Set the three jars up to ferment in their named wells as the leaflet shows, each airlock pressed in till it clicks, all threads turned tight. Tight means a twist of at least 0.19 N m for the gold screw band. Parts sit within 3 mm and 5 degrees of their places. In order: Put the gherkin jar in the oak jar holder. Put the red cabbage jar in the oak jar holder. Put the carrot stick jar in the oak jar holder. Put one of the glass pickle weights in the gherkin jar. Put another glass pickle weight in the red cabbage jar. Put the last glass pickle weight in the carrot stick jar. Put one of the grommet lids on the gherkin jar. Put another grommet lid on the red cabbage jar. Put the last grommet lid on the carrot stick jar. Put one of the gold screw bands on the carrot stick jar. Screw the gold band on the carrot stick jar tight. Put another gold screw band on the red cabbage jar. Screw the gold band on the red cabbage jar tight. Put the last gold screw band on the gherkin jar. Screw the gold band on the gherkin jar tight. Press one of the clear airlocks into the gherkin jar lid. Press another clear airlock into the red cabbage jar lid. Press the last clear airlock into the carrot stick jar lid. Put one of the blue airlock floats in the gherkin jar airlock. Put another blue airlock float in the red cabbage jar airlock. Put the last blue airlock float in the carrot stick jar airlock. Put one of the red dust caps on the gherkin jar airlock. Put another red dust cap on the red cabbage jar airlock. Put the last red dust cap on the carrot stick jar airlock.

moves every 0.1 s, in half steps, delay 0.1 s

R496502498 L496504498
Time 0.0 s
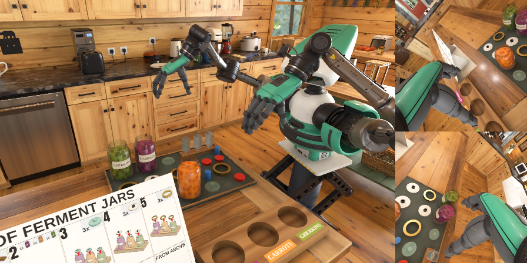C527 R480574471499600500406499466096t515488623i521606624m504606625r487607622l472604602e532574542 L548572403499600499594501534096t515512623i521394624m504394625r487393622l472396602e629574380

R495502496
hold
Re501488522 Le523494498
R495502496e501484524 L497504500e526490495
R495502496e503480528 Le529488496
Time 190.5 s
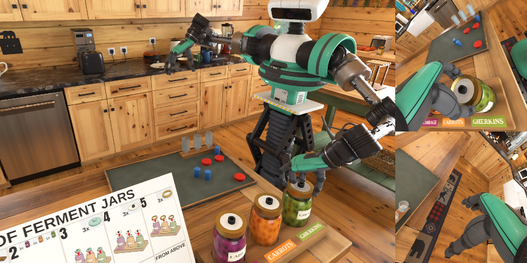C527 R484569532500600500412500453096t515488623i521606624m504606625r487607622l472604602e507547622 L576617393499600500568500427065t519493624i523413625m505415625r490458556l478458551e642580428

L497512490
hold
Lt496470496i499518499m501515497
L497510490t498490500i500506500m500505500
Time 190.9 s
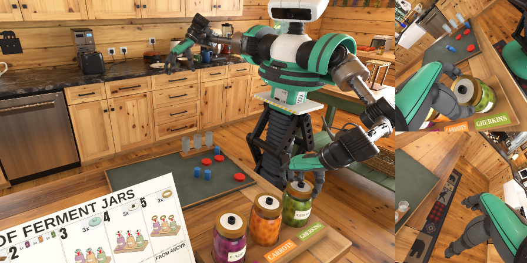C527 R484569532500600500412500453096t515488623i521606624m504606625r487607622l472604602e507547622 L576617393499600500565501424065t518493624i524413625m505414625r490457556l478458551e642580428

L497508490t500501500i500499500m500499500
L497506490t500501500i500499500
L497504490t500501500i500499500m500499500
Lt500502500i500498500m500498500
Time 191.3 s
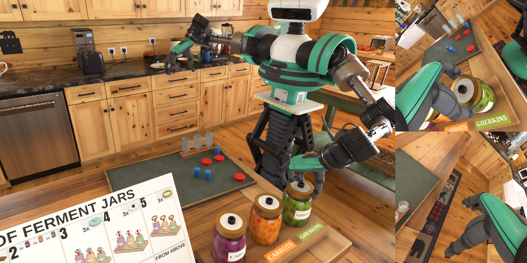C527 R484569532500600500412500453096t515488623i521606624m504606625r487607622l472604602e507547622 L576617392499600500565501424070t518496624i524410625m505412625r490457556l478458551e641580428

Lt499506500i500495500m500495500r500501501l500501501
L497502492t498509500i500492500m501489500r500501502l500500503
L497500492500500500500t498508500i500492500m501490500r500502506l500501504
L496488491t498504500i500496500m501495500r500501504l501503504
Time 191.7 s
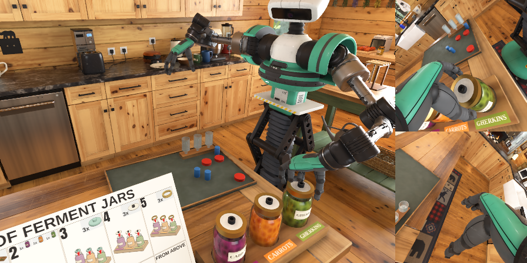C527 R484569532500600500412500453096t515488623i521606624m504606625r487607622l472604602e507547622 L576617392499600500564501423085t517503624i524403625m506403625r490458558l478459553e641580428

L496474491i500501500l501502504
L496460491t499499500i500502500m500501500r500500502l501501504
L497458492500494500500
L496474491502466499500r500500502
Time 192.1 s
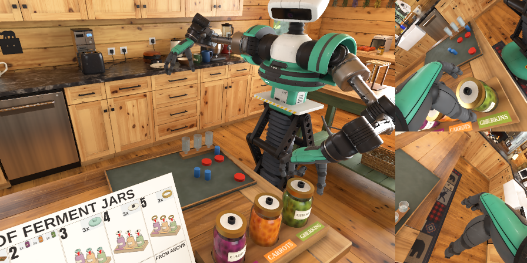C527 R484569532500600500412500453096t515488623i521606624m504606625r487607622l472604602e507547622 L576610392499600500564500423088t516505624i524402625m506401625r490459562l479461558e641578427

L494492492502436499500r500500502l500500501
L491502494503420500500r500500502e602506531
L490502497501414502500r500500502e590532545
L495504494500408500500e585538552
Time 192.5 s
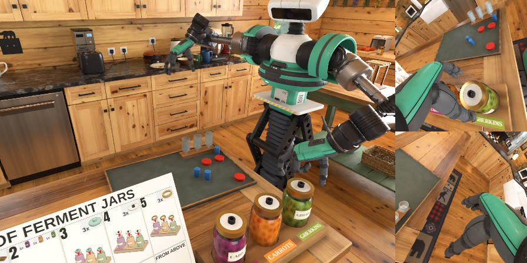C527 R484569532500600500412500453096t515488623i521606624m504606625r487607622l472604602e507547622 L575607393499600500591501458088t515505624i524402625m506401625r490460565l479461560e651577429

L496502495500404497500
L495504496502404499500
L493504498502402499500
L493506498500418500500
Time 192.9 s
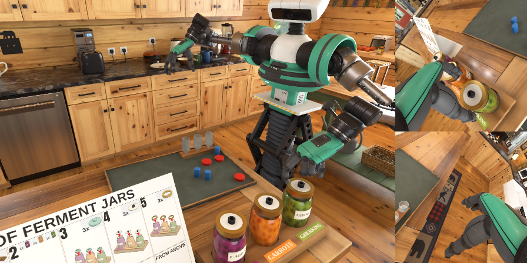C527 R484569532500600500412500453096t515488623i521606624m504606625r487607622l472604602e507547622 L576607392500600500594500533088t515505624i524402625m506402625r490460566l479461560e665583438

L492506499501456502500
L492506499501486502500
hold
hold
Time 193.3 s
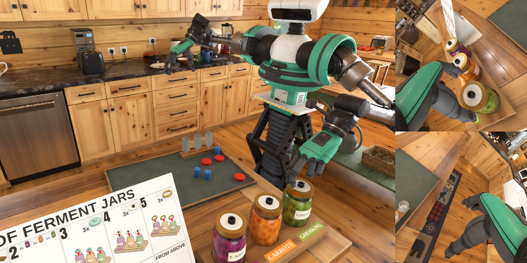C527 R484569532500600500412500453096t515488623i521606624m504606625r487607622l472604602e507547622 L576607392499600499585501552088t515505624i524402625m506401625r490460566l479461560e666584439

L482506513502508499500t500495500i500506500m500505500
L469506532502516499500t500489500i500512500m500511500
L452508553502524499500t500488500i500513500m500512500
L440510567501530502500t500489500i500512500m500512500
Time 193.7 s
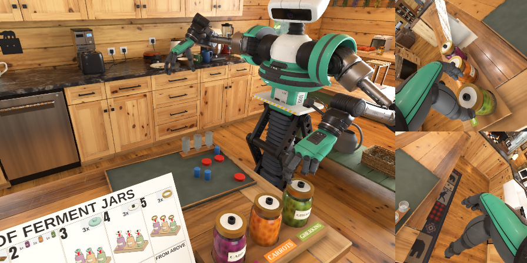C527 R484569532500600500412500453096t515488623i521606624m504606625r487607622l472604602e507547622 L573607397500600500589500546071t515497625i524411625m506410625r490460566l479461560e665584439

L425510577501534502500t500496500i500506500m500505500
L417510583501536502500t500497500i500504500m500505500
L413510584501534502500t500497500
L412510582501532502500t499496500m500503500
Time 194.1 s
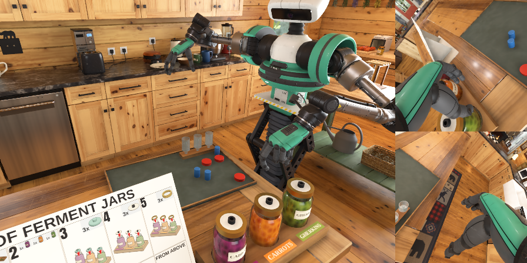C527 R484569532500600500412500453096t515488623i521606624m504606625r487607622l472604602e507547622 L560609413500600499597500524055t516489625i524420625m506419625r490460566l479461560e661582435

L410512581501532502500t500497500i500502500
L412512579504530502500t500491499i500505500m500505499r500500498l500500498
L414514578504528502500t500499500i500499500m500501500r500500501l501500500
L414514575501526502500i500498500m500499500l500500501
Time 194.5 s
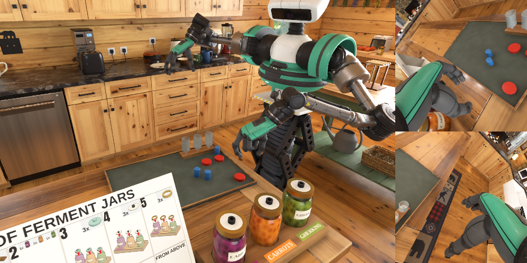C527 R484569532500600500412500453096t515488623i521606624m504606625r487607622l472604602e507547622 L541611432500600500600500499044t515482624i524423625m506423625r490460565l479461559e641589433

L413514574500524500500l500500501
L413512574500522500500
L414512575501520502500
L415514577500520503500
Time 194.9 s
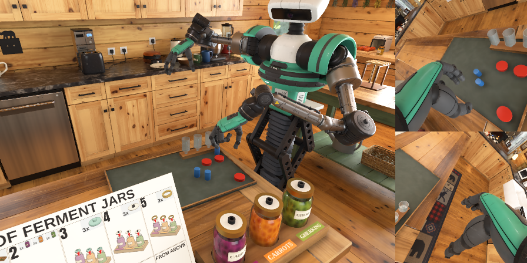C527 R484569532500600500412500453096t515488623i521606624m504606625r487607622l472604602e507547622 L526613446501600500599499484049t515485625i524421625m506421625r490460566l478461560e627594435

L416516579500518503500
L418516580501516502500
L420516581501514502500
L423516584498512501500
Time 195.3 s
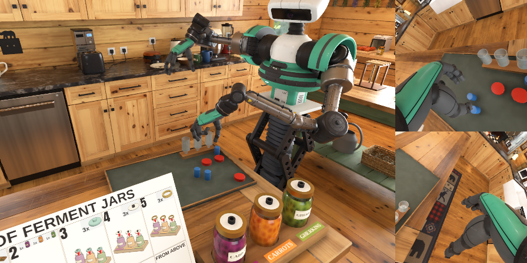C527 R484569532500600500412500453096t515488623i521606624m504606625r487607622l472604602e507547622 L510616463500600500596500472049t515485625i524421625m506421625r490460566l478461560e609597441

L427518586498510501500
L431522585501508502500
L441524578501506502500
L452526567501506502500
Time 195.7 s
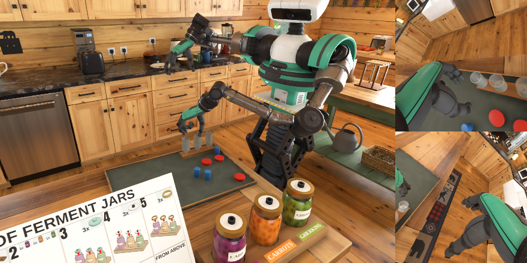C527 R484569532500600500412500453096t515488623i521606624m504606625r487607622l472604602e507547622 L494620483501600500593499464050t515485625i524421625m506421625r490460566l478461560e591597453

L468530541
L483534517
L492526503
hold
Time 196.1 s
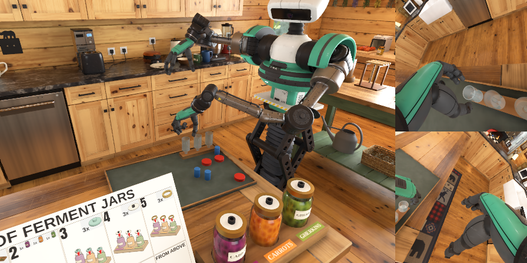C527 R484569532500600500412500453096t515488623i521606624m504606625r487607622l472604602e507547622 L491625489500600500593500463050t515485625i524421625m506421625r490460566l478461560e588597457

hold
hold
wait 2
L495502496
L492502496
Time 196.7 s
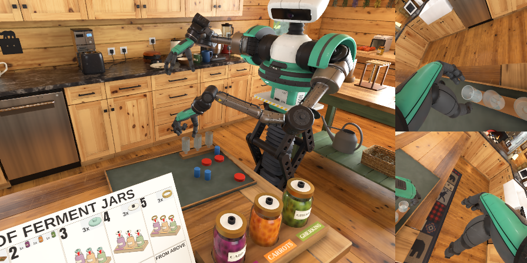C527 R484569532500600500412500453096t515488623i521606624m504606625r487607622l472604602e507547622 L491625489500600500593500463050t515485625i524421625m506421625r490460566l478461560e588598457

hold
L493504498
hold
hold
L494524499t500494500i500505500m500505500
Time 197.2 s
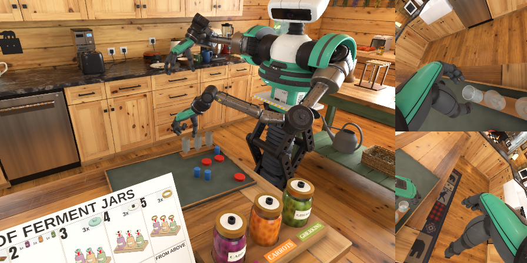C527 R484569532500600500412500453096t515488623i521606624m504606625r487607622l472604602e507547622 L490625489500600500593500463050t515485625i524421625m506421625r490460566l478461560e588598457

L494542502
L494546502t500495500i500505500m500505500
L493536500t500495500i500504500m500505500
L493524498i500504500m500505500
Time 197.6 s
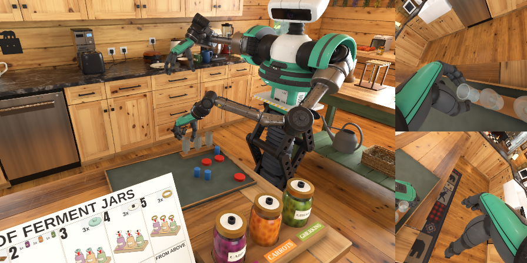C527 R484569532500600500412500453096t515488623i521606624m504606625r487607622l472604602e507547622 L490632489500600500593500463038t515480625i524427625m506426625r490460566l478461560e589599458

Lt500496500i500504500m500505500
Lt500495500i500504500m500505500
L496502498t500500499i500504500m501500500
Lt500495499i500501500m500502499
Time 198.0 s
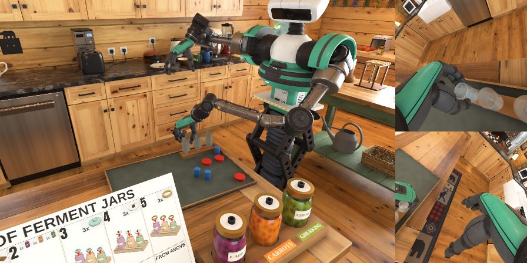C527 R484569532500600500412500453096t515488623i521606624m504606625r487607622l472604602e507547622 L490633489500600500593500463031t515477625i524431625m506431626r490460566l478461560e589600459

Lt501486497i499505499m500506498r500500497l500500498
Lt502478494i499508498m499510497l501500497
L496502498i499509498r500500497
L496486498i499510497m500511496r500500497l501499497
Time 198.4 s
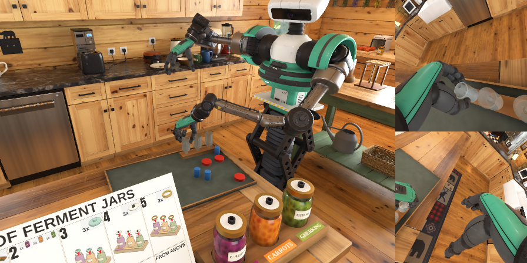C527 R484569532500600500412500453096t515488623i521606624m504606625r487607622l472604602e507547622 L490633489500600500593500463029t516474624i524431626m506431625r490460564l479461557e589600459

L496468495500498500500t501481495r500500497
L509450481500490500500r500500497l500500498
L524442465499480498500r500500497l500500498
L539438449499474498500t501479494l500499498
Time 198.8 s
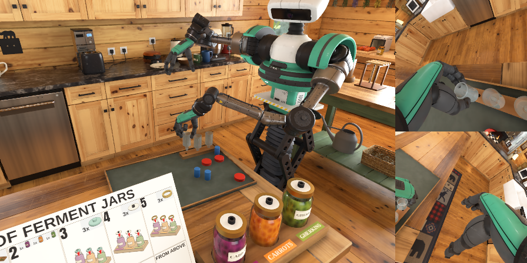C527 R484569532500600500412500453096t515488623i521606624m504606625r487607622l472604602e507547622 L493624486499600500595501470028t516475624i524431625m506431625r490460560l479460554e591599455

L548436437499472498500t501477493i498511497m499512496r500499497l500499498
L555438430500470497500l500499498
L557440429502470499500
L558444427500472497500r499499499l500499499
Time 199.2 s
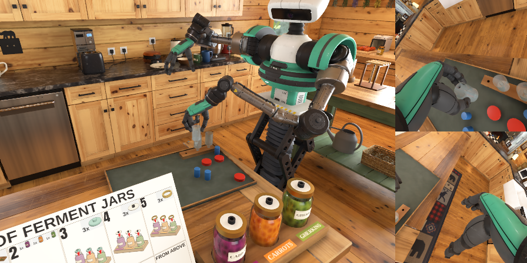C527 R484569532500600500412500453096t515488623i521606624m504606625r487607622l472604602e507547622 L503611475499600500599501488028t515475624i524431625m505432625r490459557l478459552e597598449

L560448426500474497500
L560448423499474498500
L560450423499476498500r500499499
L562454422500476497500
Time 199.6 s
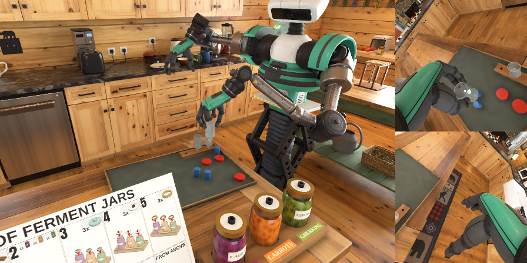C527 R484569532500600500412500453096t515488623i521606624m504606625r487607622l472604602e507547622 L518598458499600500600501509028t515475624i524431625m505432625r490458556l478458551e610595440

L564458421500478497500
L564460421500478497500
L565462420500480497500
L566466417500482497500
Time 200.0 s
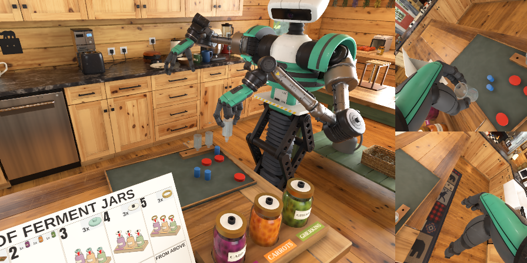C527 R484569532500600500412500453096t515488623i521606624m504606625r487607622l472604602e507547622 L530590444499600500597501523028t515475624i524431625m505432625r490457556l478458551e618592435

L566468417500482500500
L566474417500482500500
L567476416502484499500
L567480416500486497500
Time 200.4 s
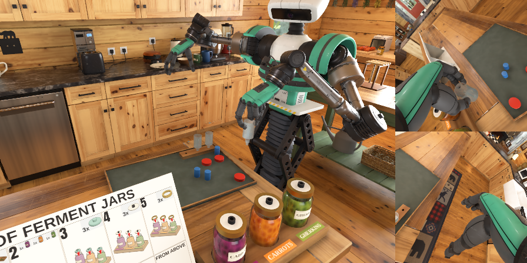C527 R484569532500600500412500453096t515488623i521606624m504606625r487607622l472604602e507547622 L545584428499600500594501535028t515475624i524431625m505432625r490457556l478458551e631588431

L566484414499486498500
L566490414500488500500e575494512
L566498414500490500500e566506519
L568508413500490497500
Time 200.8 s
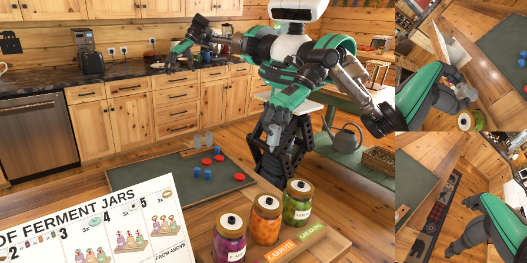C527 R484569532500600500412500453096t515488623i521606624m504606625r487607622l472604602e507547622 L560581411499600500590501543028t515475624i524431625m505432625r490457556l478458551e644584430

L564520418500490497500
L552534432499492498500
L538546450499494498500
L519548471
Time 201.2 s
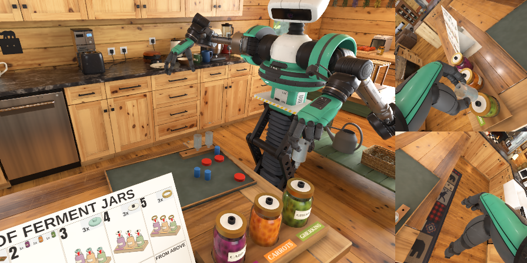C527 R484569532500600500412500453096t515488623i521606624m504606625r487607622l472604602e507547622 L574585396499600500587501549028t515475624i524431625m505432625r490457556l478458551e652586434

L502540489
L493526498
hold
hold
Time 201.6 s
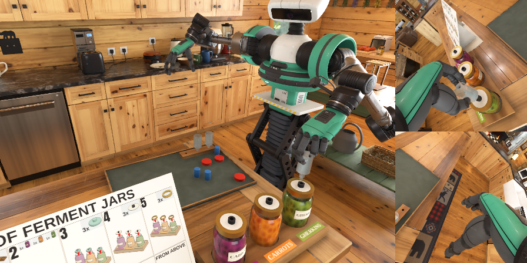C527 R484569532500600500412500453096t515488623i521606624m504606625r487607622l472604602e507547622 L576592394500600500587500550028t515475624i524431625m505432625r490457556l478458551e654591437

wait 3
L492500499
hold
hold
Lt500478493m501511496
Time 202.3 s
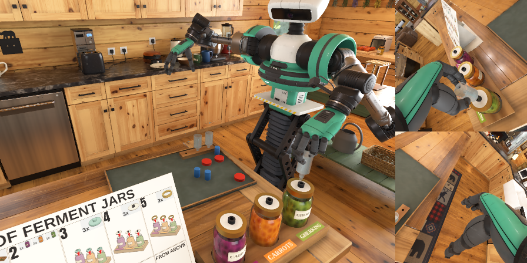C527 R484569532500600500412500453096t515488623i521606624m504606625r487607622l472604602e507547622 L576592394500600499587500550028t515475624i524431625m505432625r490457556l478458551e654591437

hold
L495502496
L496506495
L500512493
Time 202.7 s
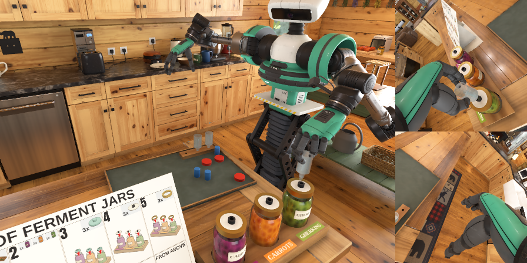C527 R484569532500600500412500453096t515488623i521606624m504606625r487607622l472604602e507547622 L576592394500600499587500550028t514475624i524432625m507431625r490457556l478458551e654591437

L498512494
L495512496
L493514498
L494516499
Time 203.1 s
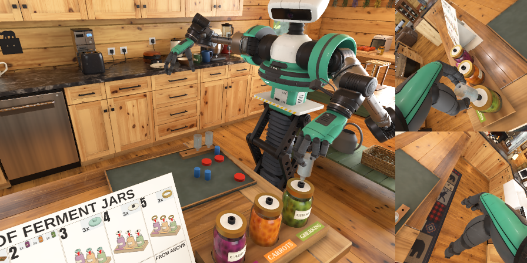C527 R484569532500600500412500453096t515488623i521606624m504606625r487607622l472604602e507547622 L576594394500600499587500550028t514475624i524432625m507431625r490457556l478458551e655592439

L494518499
L493518498t502478494m499512496
hold
L493506498
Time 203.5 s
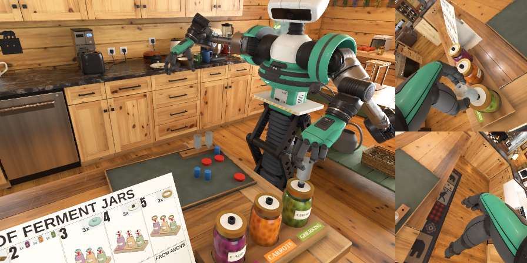C527 R484569532500600500412500453096t515488623i521606624m504606625r487607622l472604602e507547622 L576597394500600499587500550028t514475624i524432625m507431625r490457556l478458551e655593440

hold
hold
L493512498t503472491i498514496m500514495
L495518496t504471490
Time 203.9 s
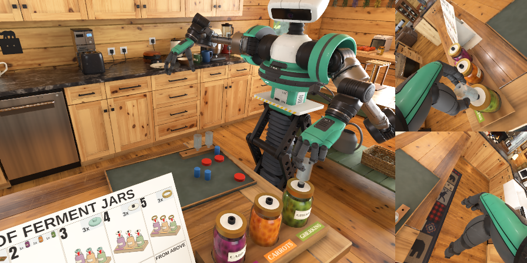C527 R484569532500600500412500453096t515488623i521606624m504606625r487607622l472604602e507547622 L576597394500600499587500550028t514475624i524432625m506432625r490457556l478458551e655593440

L495522496m500515494
L493528498
L492530496
L492526496t503470489m499514495
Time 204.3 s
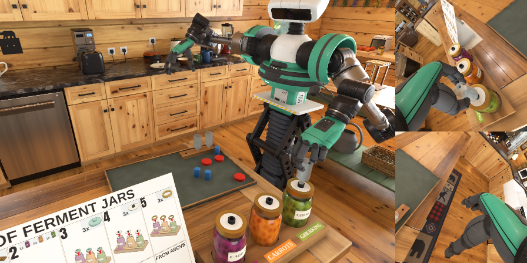C527 R484569532500600500412500453096t515488623i521606624m504606625r487607622l472604602e507547622 L576598394499600498587501550028t515475624i524432625m507432625r490457556l478458551e655594441

L492514496
L490502497
L490496497
L490492497
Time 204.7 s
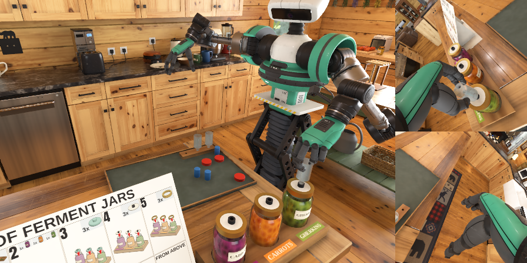C527 R484569532500600500412500453096t515488623i521606624m504606625r487607622l472604602e507547622 L576597394500600499587501550028t515475624i524432625m506432625r490457556l478458551e655594440

hold
hold
hold
L494498499t502477493i499510497m500511496
L493502498t501492498i499504499m500504499
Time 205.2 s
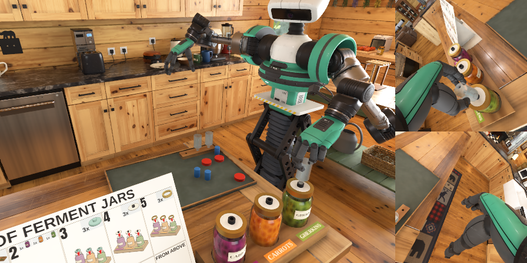C527 R484569532500600500412500453096t515488623i521606624m504606625r487607622l472604602e507547622 L576597394500600500587500550028t515475624i524432625m506432625r490457556l478458551e655593440

Lt500501500i500499500m500499500
Lt500501500i500499500m500499500
Lt500501500i500498500m500498500
L493498498t500501500i500497500m500497500
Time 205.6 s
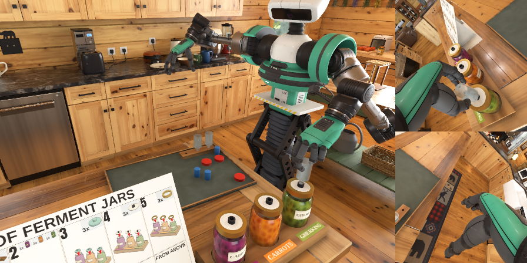C527 R484569532500600500412500453096t515488623i521606624m504606625r487607622l472604602e507547622 L576597394500600499587500550033t515478624i524431625m506430625r490457556l478458551e655593440

L493482498t500505500i500494500m500494500r500501501l500501501
L491468502t500509499i500491500m500491500r500503503l500500503
L477468522501512502500t500507500i500494500m500494500r500502506l500501503
L460478547503524500500t500503500m500497500l501502506
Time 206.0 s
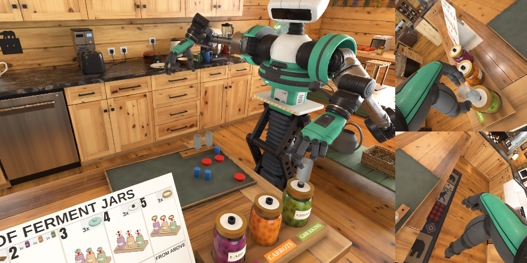C527 R484569532500600500412500453096t515488623i521606624m504606625r487607622l472604602e507547622 L575592394500600499587500549047t515485624i524423625m506422625r490460558l478459553e654591437

L444494566500532500500i500499500r500500503
L435506577500536500500r500500502l500500503
L431516585501538502500r500500502l500500502
L431520588503538500500r500500502
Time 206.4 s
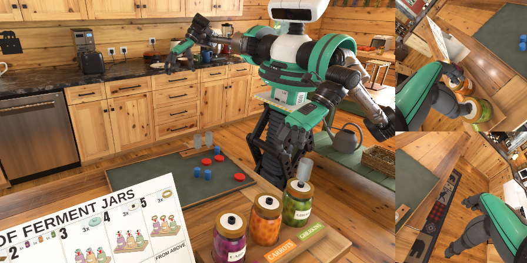C527 R484569532500600500412500453096t515488623i521606624m504606625r487607622l472604602e507547622 L567591406500600499595500531050t515486624i524421625m506421625r490460563l478461558e651590436

L431524588503536500500r500500502
L431524588501534502500r500500502
L431526588502532503500
L432528587502530503500
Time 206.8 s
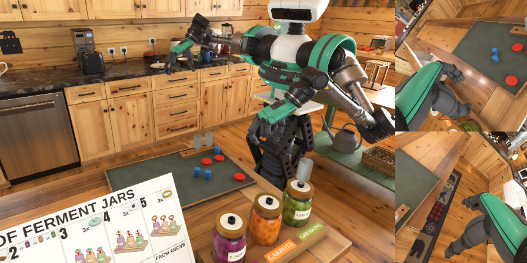C527 R484569532500600500412500453096t515488623i521606624m504606625r487607622l472604602e507547622 L554595425501600499600499506050t515486624i524421625m506421625r490460565l478461559e644592435

L432528587503528500500
L432530587503528500500
L433530584501526502500
L434532583501524502500e459526522
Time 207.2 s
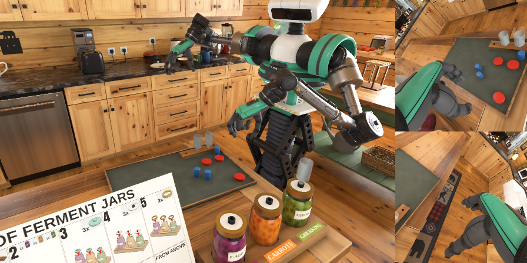C527 R484569532500600500412500453096t515488623i521606624m504606625r487607622l472604602e507547622 L539601445501600500598499482050t515486624i524421625m506421625r490460566l478461559e629597437

L436532585501522502500
L436532585501520502500
L436532585501520502500
L436534585501518502500
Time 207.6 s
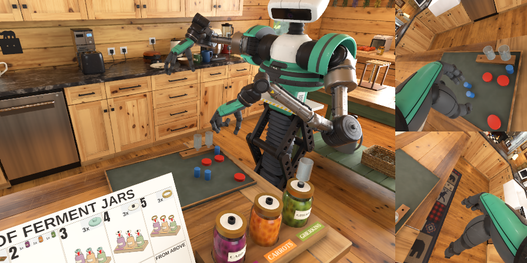C527 R484569532500600500412500453096t515488623i521606624m504606625r487607622l472604602e507547622 L528607461500600500595499469050t515486624i524421625m506421625r490460566l478461559e619600441

L436536585501516502500
L436536585501514502500
L436538582500512500500
L438540581498512501500
